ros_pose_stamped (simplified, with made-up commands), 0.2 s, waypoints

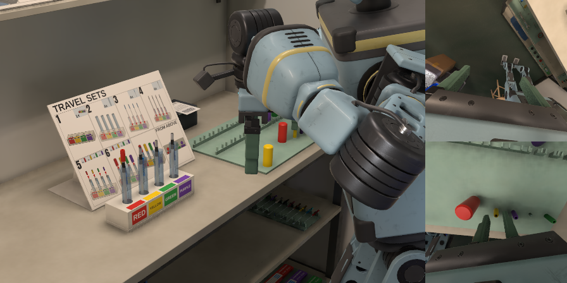R 116 -631 55, 0 0 -100, -24 -97 0, 28. L 280 324 381, 0 0 -100, 0 -100 0, 110. Base. Camera 298 1267 807, 5 -92 -40, -100 -5 1
right_pose: {position: {x: 0.1159, y: -0.6305, z: 0.0552}, orientation: {x: -0.993, y: 0.122, z: 0.002, w: 0.002}}
right_gripper: {position: 0.0277}
left_pose: {position: {x: 0.2800, y: 0.3239, z: 0.3811}, orientation: {x: -1.000, y: 0.000, z: 0.000, w: 0.001}}
left_gripper: {position: 0.1100}
base: {forward: 0.0000, left: 0.0000, turn_left: 0.000}

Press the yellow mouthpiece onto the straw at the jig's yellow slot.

right_pose: {position: {x: 0.1159, y: -0.6305, z: 0.0402}, orientation: {x: -0.993, y: 0.121, z: 0.002, w: 0.002}}
left_pose: {position: {x: 0.2799, y: 0.3240, z: 0.3811}, orientation: {x: -1.000, y: 0.000, z: 0.000, w: 0.001}}
